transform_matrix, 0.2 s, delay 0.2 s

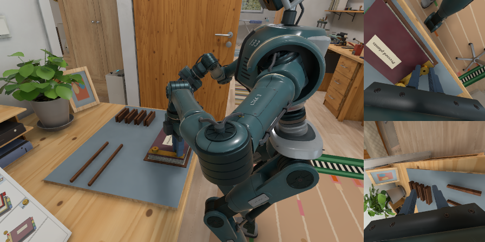R 426 -110 898, 70 9 -71, -70 -10 -70, 40. L 315 247 832, -1 0 -100, -65 76 0, 21. Base. Camera 172 791 1255, 21 -85 -48, -97 -25 3
right matrix: 0.133 -0.702 0.699 0.426 -0.991 -0.099 0.089 -0.110 0.007 -0.705 -0.709 0.898; gripper: 0.040
left matrix: -0.756 -0.654 -0.008 0.315 -0.654 0.756 -0.003 0.247 0.007 0.003 -1.000 0.832; gripper: 0.021
base: 0.000 0.000 0.000

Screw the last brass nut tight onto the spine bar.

left matrix: -0.991 0.136 -0.001 0.315 0.136 0.991 -0.007 0.247 0.000 -0.007 -1.000 0.832; gripper: 0.000
